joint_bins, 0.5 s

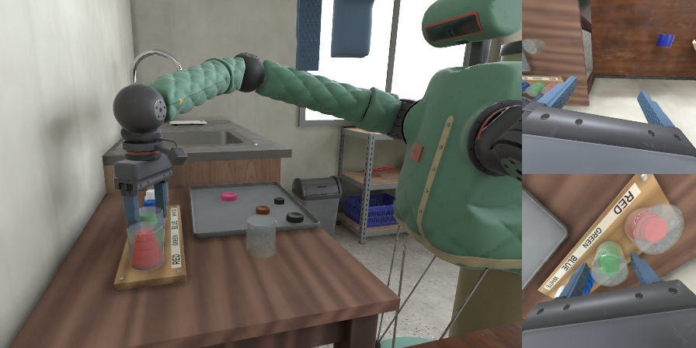R joints 107 8 -107 83 -71 78 -89, 798 175 64, 0 0 -100, 35 94 0, 74. L joints 135 78 -102 112 112 -116 38, 558 522 334, 0 0 -100, 0 100 0, 110. Torso joints 469. Camera 622 776 301, -7 -97 -24, -100 6 1

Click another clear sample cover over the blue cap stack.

133 129 133 127 132 135 126 172 128 128 128 128 128 128 128 255 128
